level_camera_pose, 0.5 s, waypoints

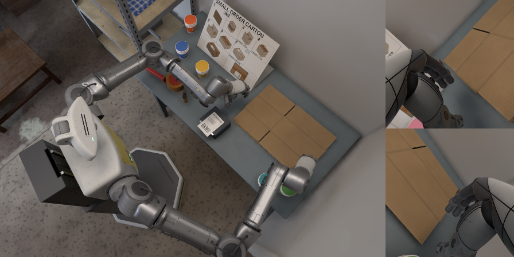R 388 1231 210, 18 98 -12, 55 0 83, 56, tips 13 16 134, 25 87 135, 7 89 135, -11 89 131. L 134 1263 576, 0 100 -1, -89 0 -46, 59, tips 13 -13 134, 25 -88 136, 6 -89 135, -11 -89 131. Base. Camera 1374, -7 95 32, 100 7 0
R597808302518598488555500583056t500500500i500500500m500500500r500500500 L534816394500600499411500454059t500500500i500500500m500500500r500500500 B500500500

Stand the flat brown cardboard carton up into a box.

R620820302524594476543512589059t499498500i500501500m500499500 L534828394500600499411500454059r500499500
